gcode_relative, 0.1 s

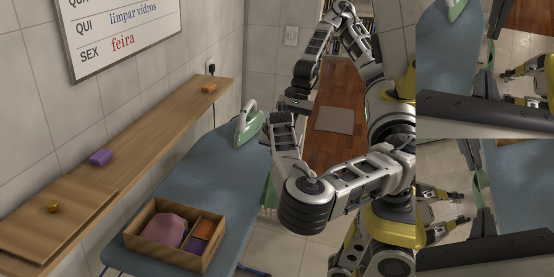R 322 -57 1105, 12 39 -91, 99 -5 10, 2. L 329 43 1104, 4 -66 -75, -99 5 -10, 2. Base. Camera 236 941 1653, 30 -81 -50, -94 -33 -2

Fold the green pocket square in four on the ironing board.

T1 G91 G1 X-0.2 Y0.2 Z-2.3 A-0.2 B0.2 C-0.2 S3.1
T2 G91 G1 X-0.4 Y0.1 Z-2.7 A-0.4 B0.1 C0.1 S3.1
